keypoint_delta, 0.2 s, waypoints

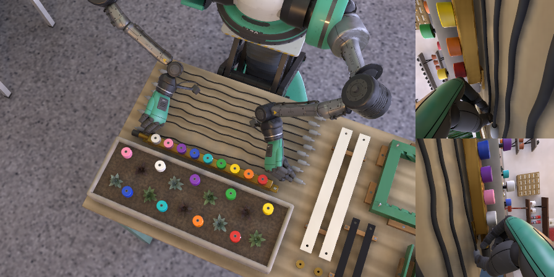R -301 1389 584, -67 71 -22, 8 -22 -97, 4, tips 15 32 125, 16 60 125, 7 43 74, -10 41 66, -22 39 59. L 165 1402 407, 69 57 -45, 55 0 84, 0, tips 15 -38 125, 16 -54 126, 6 -44 68, -10 -41 60, -21 -40 54. Base. Camera 1413, -6 93 36, 100 7 0

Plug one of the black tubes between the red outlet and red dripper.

R501510498502501496502503504t500505500i501496500m500500500r500500500l500500499 L501502499499501501499501501t501489497i502511496m500500501r500500500l500500500 B500500500
